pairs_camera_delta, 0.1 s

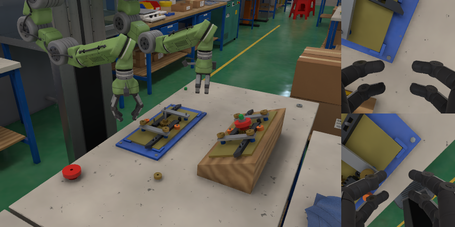R -161 7 1118, -1 90 44, -98 8 -19, 32, tips 18 -24 147, 18 24 147, -18 24 147, -18 -24 146. L 136 -93 1286, 0 89 45, 16 -45 88, 36, tips 19 26 131, 18 -26 130, -18 -26 130, -18 26 131. Base. Camera 598, 0 -89 -45

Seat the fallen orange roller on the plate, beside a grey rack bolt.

R: position x=+26 y=-13 z=+52 rotation rx=+1.0 ry=-23.4 rz=-11.8 grip=+1 thumb thumb_x=+0 thumb_y=+0 thumb_z=+0 index index_x=+0 index_y=+1 index_z=+0 middle middle_x=+0 middle_y=+1 middle_z=+0 ring ring_x=+0 ring_y=-1 ring_z=+0 | L: position x=+0 y=+0 z=+0 rotation rx=+0.0 ry=+0.1 rz=-0.1 grip=-1 thumb thumb_x=+0 thumb_y=+0 thumb_z=+0 index index_x=+0 index_y=+0 index_z=+0 middle middle_x=+0 middle_y=+0 middle_z=+0 ring ring_x=+0 ring_y=+0 ring_z=+0 | base forward=+0 left=+0 turn_left=+0.0
